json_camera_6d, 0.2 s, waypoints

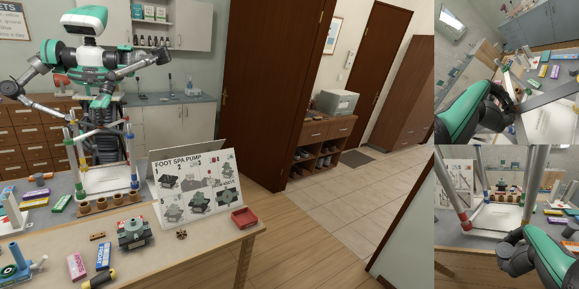R -752 27 1336, 48 70 53, 28 45 -85, 21, tips 15 26 124, 24 62 125, 6 63 125, -10 43 56, -22 42 51. L -567 -108 1058, -8 89 44, 19 -42 89, 21, tips 16 -29 124, 23 -65 125, 6 -64 125, -10 -42 56, -22 -42 51. Base. Camera 772, 8 -89 -44
{"right": {"position": [-0.752, 0.027, 1.336], "rotation": [0.833, -0.554, -0.018, 0.280, 0.450, -0.848], "gripper": 0.021, "thumb": [0.015, 0.026, 0.124], "index": [0.024, 0.062, 0.125], "middle": [0.006, 0.063, 0.125], "ring": [-0.010, 0.043, 0.056], "little": [-0.022, 0.042, 0.051]}, "left": {"position": [-0.567, -0.108, 1.058], "rotation": [-0.979, -0.152, 0.137, 0.190, -0.422, 0.886], "gripper": 0.021, "thumb": [0.016, -0.029, 0.124], "index": [0.023, -0.065, 0.125], "middle": [0.006, -0.064, 0.125], "ring": [-0.010, -0.042, 0.056], "little": [-0.022, -0.042, 0.051]}, "base": [0.000, 0.000, 0.000]}

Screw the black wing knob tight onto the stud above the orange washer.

{"right": {"position": [-0.752, 0.027, 1.336], "rotation": [0.832, -0.554, -0.018, 0.280, 0.449, -0.848], "gripper": 0.006, "thumb": [0.017, 0.040, 0.120], "index": [0.022, 0.055, 0.123], "middle": [0.006, 0.058, 0.124], "ring": [-0.010, 0.043, 0.056], "little": [-0.022, 0.042, 0.050]}, "left": {"position": [-0.567, -0.108, 1.056], "rotation": [-0.863, -0.287, 0.415, 0.498, -0.350, 0.793], "gripper": 0.006, "thumb": [0.017, -0.052, 0.115], "index": [0.022, -0.053, 0.121], "middle": [0.006, -0.052, 0.120], "ring": [-0.011, -0.043, 0.056], "little": [-0.022, -0.042, 0.050]}, "base": [0.000, 0.000, 0.000]}
